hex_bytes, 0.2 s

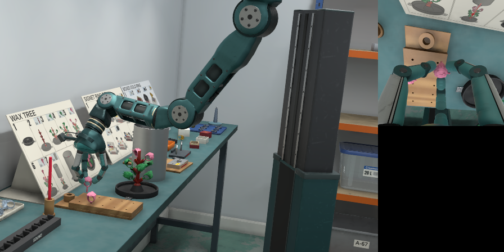R -284 491 1587, -5 100 4, 57 0 82, 25, tips 0 -19 153, 16 10 152, -21 12 153. Base. Camera 570, 2 19 98, 100 -8 0

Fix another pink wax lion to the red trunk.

8638337FA6EF96F53DEE3800800800800800800800800800800800800
